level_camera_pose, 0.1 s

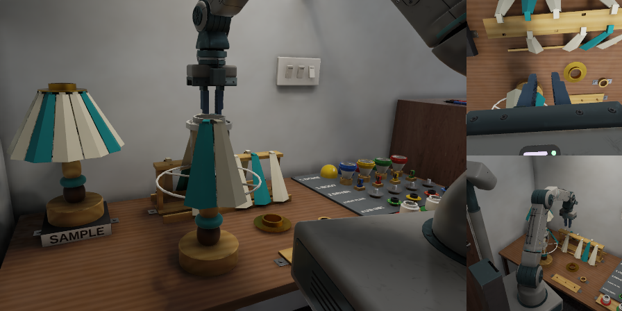R -49 115 782, 1 100 0, 90 0 44, 22. Base. Camera 1157, 1 26 96, 100 -2 0
R488529445501600500590500544022 B500500500

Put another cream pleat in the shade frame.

R486536458501600500590499543022
